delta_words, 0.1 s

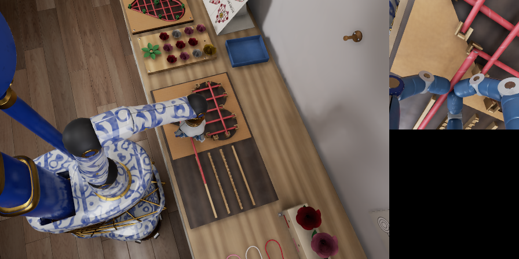R 47 1019 354, -1 100 -1, 96 1 29, 4, tips 0 -14 133, 7 5 133, -6 5 133. Base. Camera 1092, 5 94 34, 100 -6 0

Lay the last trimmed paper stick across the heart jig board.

R right 14 away 58 tipaway 1 close 4t500504498i496497497m505496496
